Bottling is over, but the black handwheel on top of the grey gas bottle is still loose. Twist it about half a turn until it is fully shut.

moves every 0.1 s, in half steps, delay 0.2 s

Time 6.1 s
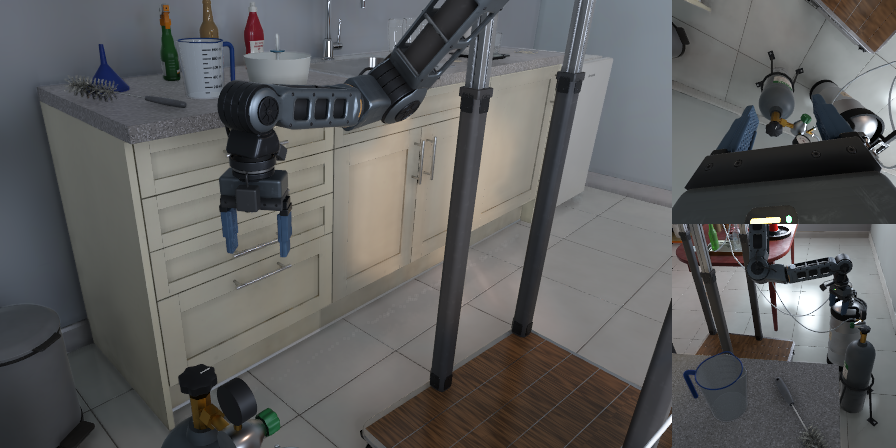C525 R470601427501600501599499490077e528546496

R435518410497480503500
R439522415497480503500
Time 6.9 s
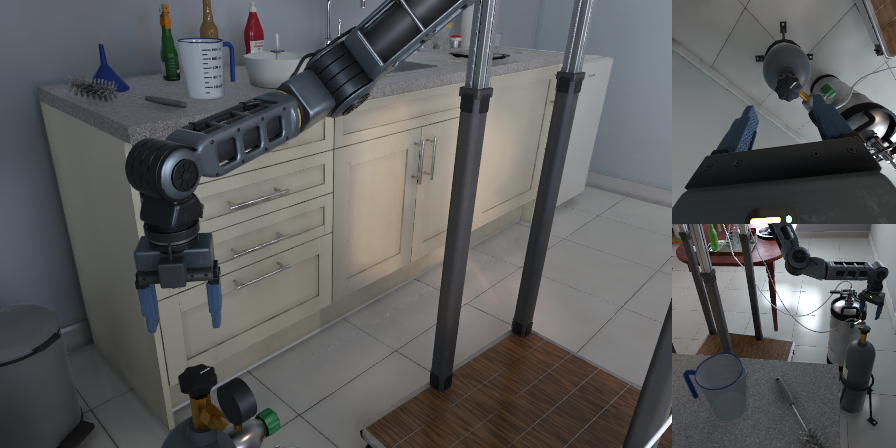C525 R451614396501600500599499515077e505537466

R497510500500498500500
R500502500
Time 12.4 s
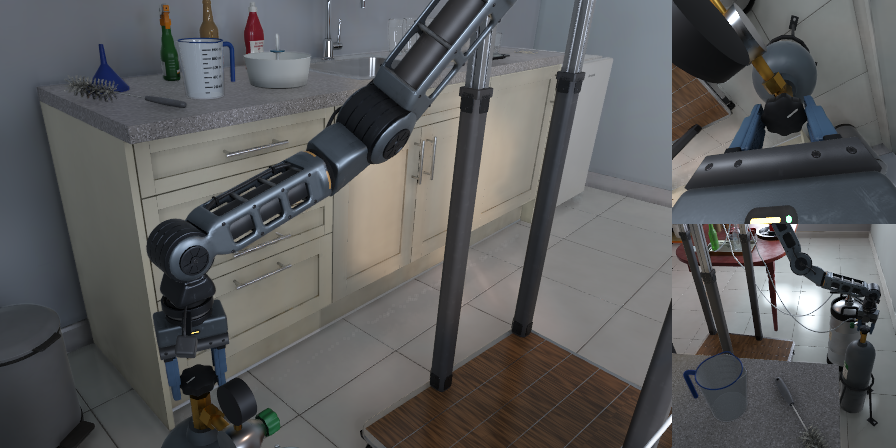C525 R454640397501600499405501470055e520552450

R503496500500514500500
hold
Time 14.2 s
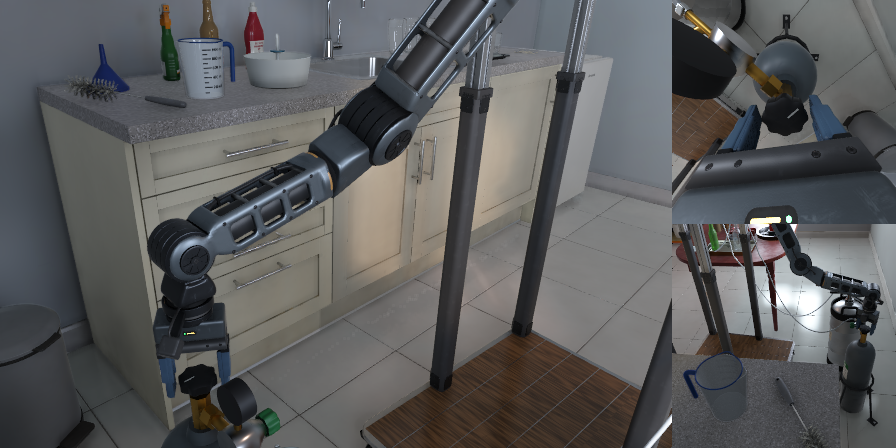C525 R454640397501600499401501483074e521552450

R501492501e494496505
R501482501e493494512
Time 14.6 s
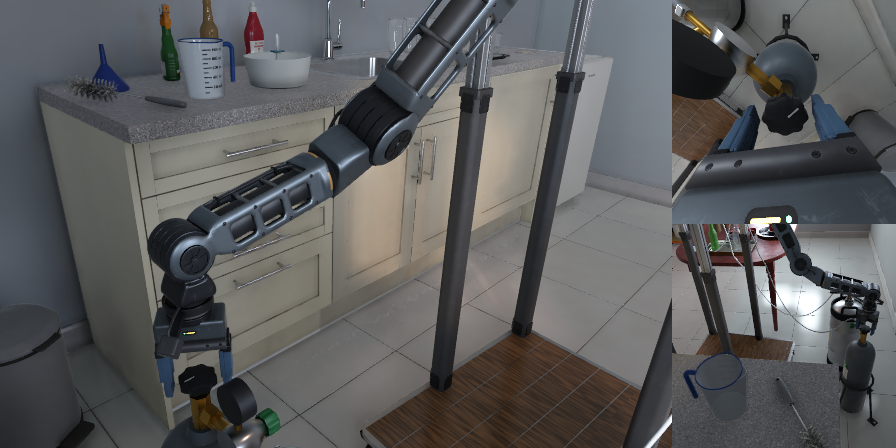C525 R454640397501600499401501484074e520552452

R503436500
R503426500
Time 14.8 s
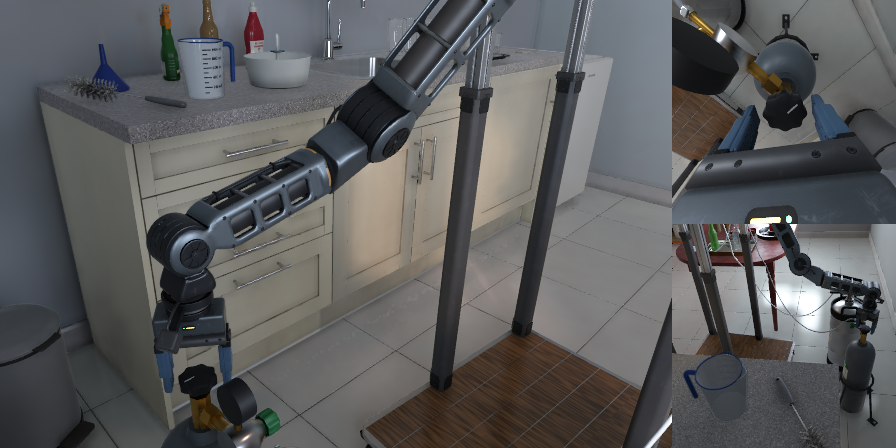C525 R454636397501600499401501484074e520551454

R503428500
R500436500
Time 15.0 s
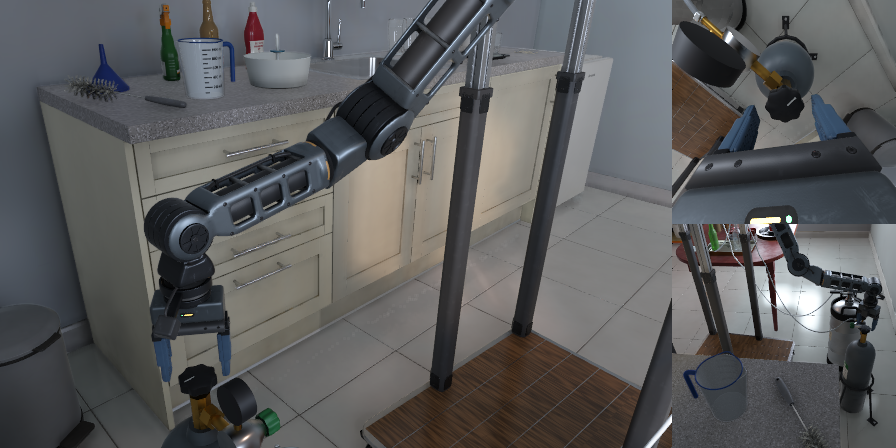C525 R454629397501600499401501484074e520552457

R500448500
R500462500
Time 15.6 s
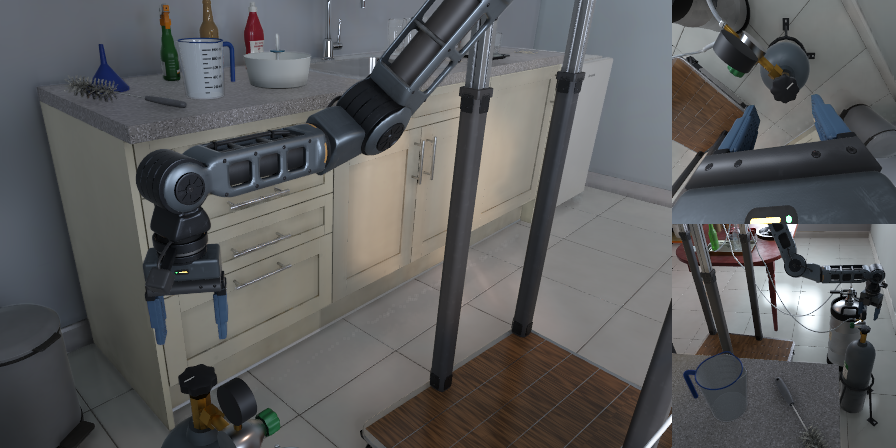C525 R454615397501600499401501484074e519551460

hold
hold
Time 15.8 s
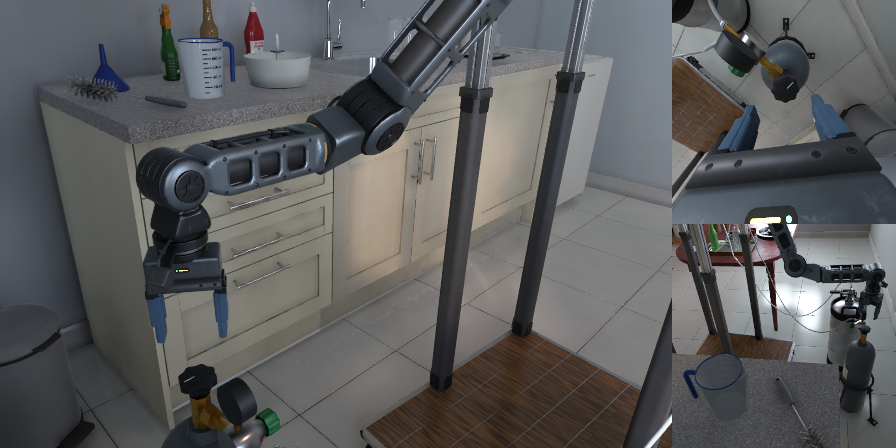C525 R454615397501600499401501484074e519551460

hold
hold
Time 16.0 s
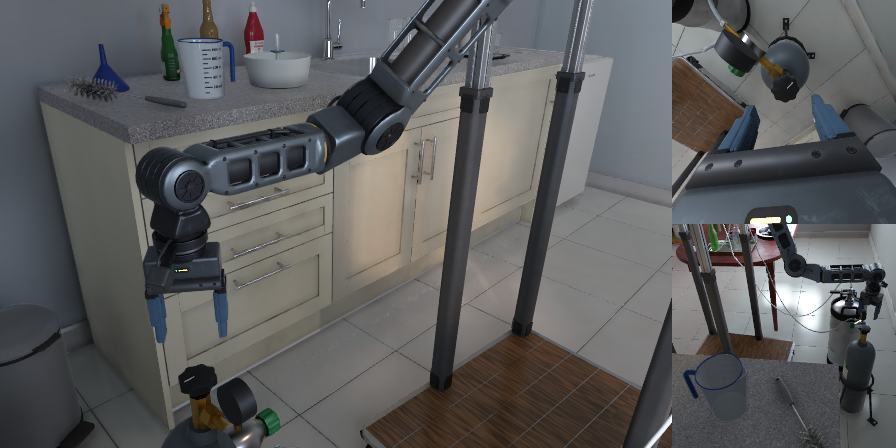C525 R454615397501600499401501484074e519551460

hold
hold
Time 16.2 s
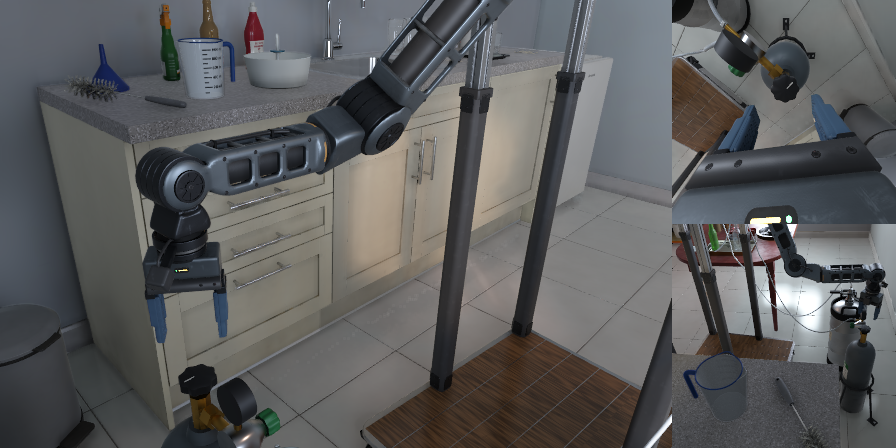C525 R454615397501600499401501484074e519551460

hold
hold
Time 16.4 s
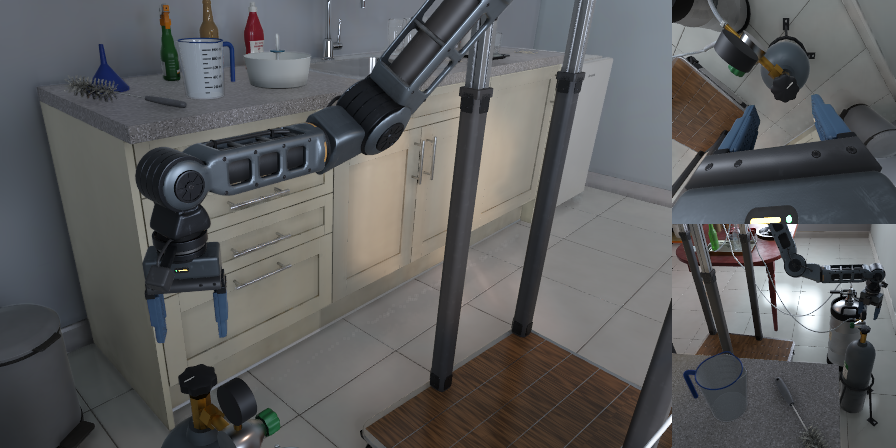C525 R454615397501600499401501484074e519551460

done
